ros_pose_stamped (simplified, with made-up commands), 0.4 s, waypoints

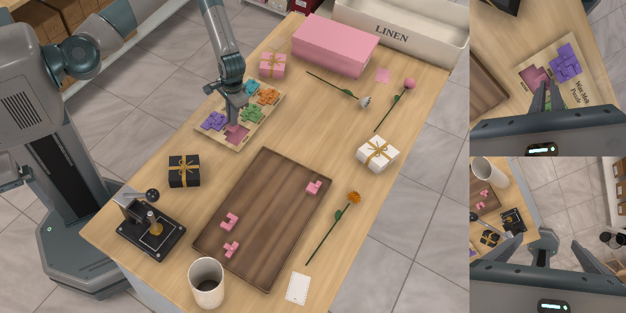R 520 1 402, 0 0 -100, 0 -100 0, 128. L 223 645 53, 0 0 -100, -99 -13 0, 12. Base. Camera 1048 244 1142, -51 25 -82, 45 89 0
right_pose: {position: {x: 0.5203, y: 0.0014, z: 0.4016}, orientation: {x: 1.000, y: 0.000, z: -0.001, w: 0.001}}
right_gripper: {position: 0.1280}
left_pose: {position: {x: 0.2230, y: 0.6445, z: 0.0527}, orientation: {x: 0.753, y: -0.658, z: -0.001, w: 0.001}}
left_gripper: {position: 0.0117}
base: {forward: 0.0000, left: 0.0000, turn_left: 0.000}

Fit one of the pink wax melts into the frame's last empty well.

right_pose: {position: {x: 0.5203, y: 0.0018, z: 0.4015}, orientation: {x: 1.000, y: 0.000, z: 0.000, w: 0.000}}
left_pose: {position: {x: 0.2230, y: 0.6445, z: 0.0407}, orientation: {x: 0.749, y: -0.662, z: -0.003, w: 0.000}}
left_gripper: {position: 0.0068}
base: {forward: 0.0000, left: -0.0001, turn_left: -0.001}
